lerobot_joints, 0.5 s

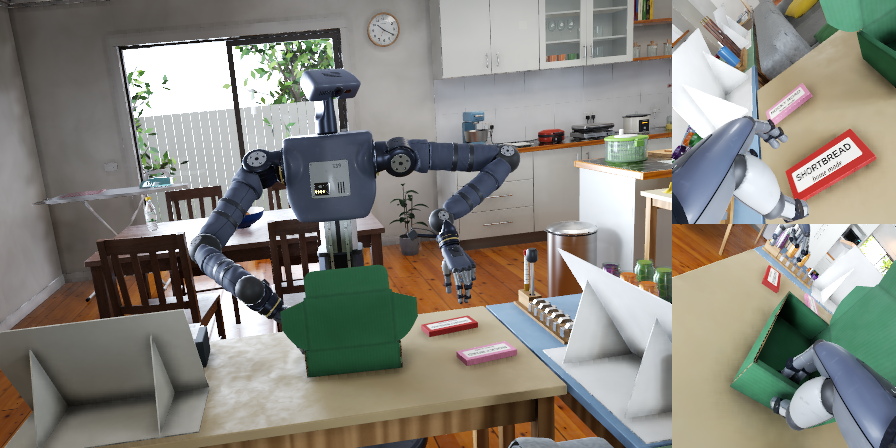R joints 45 30 -61 76 95 -61 -69, 512 -70 42, -1 14 -99, -6 99 14, 4, tips 15 33 124, 24 52 125, 6 52 125, -10 42 56, -22 42 51. L joints -17 86 -31 139 5 -61 96, 339 342 97, 2 1 -100, -96 -28 -2, 78, tips 15 0 124, 24 -93 125, 6 -93 125, -10 -41 65, -21 -39 60. Torso joints 752. Base. Camera 1851 113 659, -98 -6 -21, -4 99 -9
{"right_j1.pos": 45.0, "right_j2.pos": 30.3, "right_j3.pos": -61.4, "right_j4.pos": 75.8, "right_j5.pos": 94.8, "right_j6.pos": -60.9, "right_j7.pos": -69.0, "right_grip.pos": 4, "right_thumb_x.pos": 14.7, "right_thumb_y.pos": 33.1, "right_thumb_z.pos": 123.7, "right_index_x.pos": 23.9, "right_index_y.pos": 51.6, "right_index_z.pos": 124.6, "right_middle_x.pos": 5.6, "right_middle_y.pos": 52.0, "right_middle_z.pos": 125.2, "right_ring_x.pos": -10.0, "right_ring_y.pos": 41.9, "right_ring_z.pos": 56.2, "right_little_x.pos": -21.8, "right_little_y.pos": 41.6, "right_little_z.pos": 50.8, "left_j1.pos": -16.8, "left_j2.pos": 86.3, "left_j3.pos": -30.5, "left_j4.pos": 138.9, "left_j5.pos": 5.3, "left_j6.pos": -61.1, "left_j7.pos": 96.2, "left_grip.pos": 81, "left_thumb_x.pos": 14.8, "left_thumb_y.pos": -0.1, "left_thumb_z.pos": 124.5, "left_index_x.pos": 23.9, "left_index_y.pos": -93.3, "left_index_z.pos": 125.2, "left_middle_x.pos": 6.3, "left_middle_y.pos": -93.2, "left_middle_z.pos": 125.4, "left_ring_x.pos": -10.1, "left_ring_y.pos": -40.7, "left_ring_z.pos": 65.5, "left_little_x.pos": -21.4, "left_little_y.pos": -39.3, "left_little_z.pos": 59.6, "t1.pos": 751.5, "forward.pos": 0.0, "left.pos": 0.0, "turn_left.pos": 0.0}

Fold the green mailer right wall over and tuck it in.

{"right_j1.pos": 44.2, "right_j2.pos": 29.0, "right_j3.pos": -61.6, "right_j4.pos": 73.0, "right_j5.pos": 94.9, "right_j6.pos": -60.4, "right_j7.pos": -71.1, "right_grip.pos": 11, "right_thumb_x.pos": 14.8, "right_thumb_y.pos": 29.2, "right_thumb_z.pos": 123.9, "right_index_x.pos": 24.5, "right_index_y.pos": 55.9, "right_index_z.pos": 124.7, "right_middle_x.pos": 6.2, "right_middle_y.pos": 56.3, "right_middle_z.pos": 125.1, "right_ring_x.pos": -9.9, "right_ring_y.pos": 41.0, "right_ring_z.pos": 56.2, "right_little_x.pos": -21.1, "right_little_y.pos": 40.8, "right_little_z.pos": 51.3, "left_j1.pos": -9.5, "left_j2.pos": 65.0, "left_j3.pos": -37.4, "left_j4.pos": 127.2, "left_j5.pos": 0.5, "left_j6.pos": -64.1, "left_j7.pos": 83.5, "left_grip.pos": 81, "left_thumb_x.pos": 14.9, "left_thumb_y.pos": -0.3, "left_thumb_z.pos": 124.5, "left_index_x.pos": 23.2, "left_index_y.pos": -93.5, "left_index_z.pos": 125.4, "left_middle_x.pos": 6.2, "left_middle_y.pos": -93.8, "left_middle_z.pos": 125.3, "left_ring_x.pos": -10.1, "left_ring_y.pos": -40.7, "left_ring_z.pos": 65.3, "left_little_x.pos": -21.1, "left_little_y.pos": -39.3, "left_little_z.pos": 59.1, "t1.pos": 750.8, "forward.pos": 0.0, "left.pos": 0.0, "turn_left.pos": 0.0}
